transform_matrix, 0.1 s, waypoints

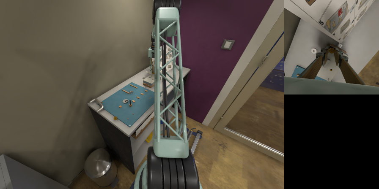R 562 -778 76, 0 0 -100, -93 -37 0, 26. Head -53 39. Camera 31 141 618, 46 -62 -63, -80 -60 0
matrix: 0.367 -0.930 -0.004 0.562 -0.930 -0.367 -0.003 -0.778 0.001 0.005 -1.000 0.076; gripper: 0.026
head: -0.929 0.685

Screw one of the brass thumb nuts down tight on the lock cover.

matrix: 0.351 -0.937 -0.004 0.562 -0.937 -0.351 -0.003 -0.778 0.001 0.005 -1.000 0.076; gripper: 0.018
head: -0.918 0.674
